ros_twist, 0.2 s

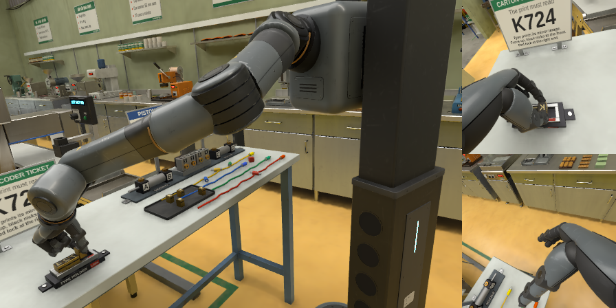R 502 -293 348, 43 60 -68, 49 -78 -38, 96, tips 17 -13 122, 29 106 123, 6 107 125, -18 107 121. L 223 703 52, 15 -33 -93, -75 -65 11, 7, tips 17 -30 123, 25 -62 124, 6 -45 63, -14 -43 56. Base. Camera -502 706 445, 82 -49 -30, -53 -84 -8

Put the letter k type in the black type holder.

right_twist: {linear: {x: 0.000, y: 0.000, z: 0.000}, angular: {x: 0.00, y: 0.00, z: 0.00}}
right_gripper: {position: 0.096}
right_thumb: {thumb_x: 0.000, thumb_y: 0.000, thumb_z: 0.000}
right_index: {index_x: 0.000, index_y: 0.000, index_z: 0.000}
right_middle: {middle_x: 0.000, middle_y: 0.000, middle_z: 0.000}
right_ring: {ring_x: 0.000, ring_y: 0.000, ring_z: 0.000}
left_twist: {linear: {x: -0.002, y: 0.005, z: -0.019}, angular: {x: 0.00, y: 0.00, z: 0.00}}
left_gripper: {position: 0.000}
left_thumb: {thumb_x: 0.000, thumb_y: 0.000, thumb_z: 0.000}
left_index: {index_x: 0.000, index_y: 0.000, index_z: 0.000}
left_middle: {middle_x: 0.000, middle_y: 0.000, middle_z: 0.000}
left_ring: {ring_x: 0.000, ring_y: 0.000, ring_z: 0.000}
cmd_vel: {linear: {x: 0.000, y: 0.000}, angular: {z: 0.00}}
